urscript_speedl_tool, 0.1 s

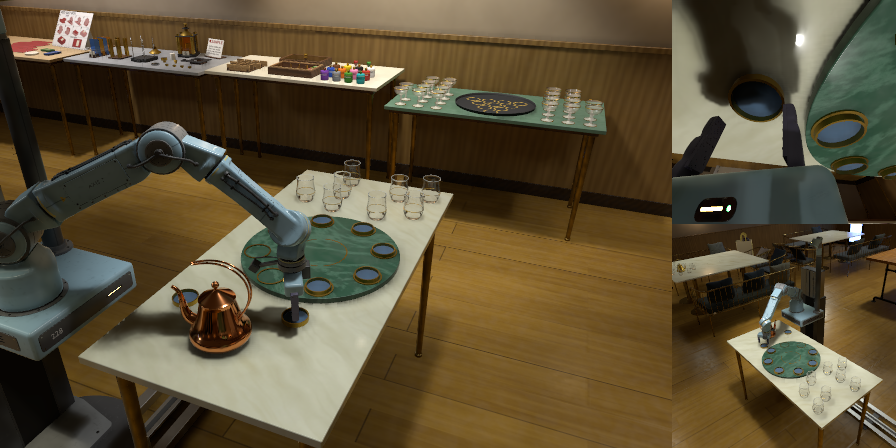R -102 782 1085, 1 100 1, -12 -1 99, 72. Base. Camera 827, 0 47 88, 100 0 0

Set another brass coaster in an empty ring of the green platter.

speedl(in_tool([0.000, 0.001, 0.076, 0.00, 0.00, 0.00]), a=5)
rq_move(0)
set_base([0.000, 0.000, 0.00])
